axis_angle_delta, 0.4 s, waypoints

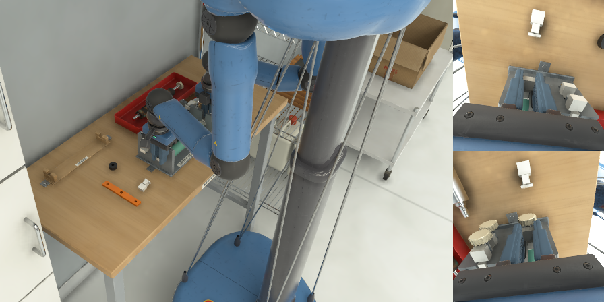R 329 -135 892, 0 0 -100, -100 0 0, 19. L 329 133 891, 1 -1 -100, 100 1 1, 19. Base. Camera -388 1014 1992, 35 -64 -68, -83 -55 9

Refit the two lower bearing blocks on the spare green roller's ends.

right position: -0.1 0.0 0.1; rotation: 0.86 0.04 0.50 0.4; gripper: 3.2
left position: 0.0 0.0 0.0; rotation: 0.51 0.71 -0.49 0.4; gripper: 3.4
base: 0.0 0.1 0.0
